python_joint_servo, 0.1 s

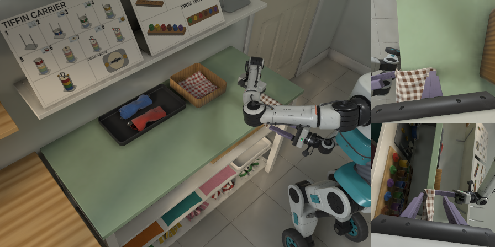R joints 31 -10 -108 79 -61 -69 -168, 351 265 781, 82 58 0, 0 0 100, 64. L joints 66 55 -68 91 77 -93 -27, 489 337 796, 0 0 -100, 87 50 -1, 0. Torso joints 292. Base. Camera -494 1046 1942, 63 -24 -74, -35 -94 0
right.servo_j([0.542, -0.170, -1.882, 1.371, -1.067, -1.206, -2.941])
right.gripper.move(0.064)
left.servo_j([1.155, 0.965, -1.181, 1.595, 1.345, -1.619, -0.467])
left.gripper.move(0.000)
torso.move(0.292)
base.move(0.000, 0.000, 0.000)

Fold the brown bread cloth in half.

left.servo_j([1.155, 0.960, -1.182, 1.585, 1.340, -1.616, -0.473])
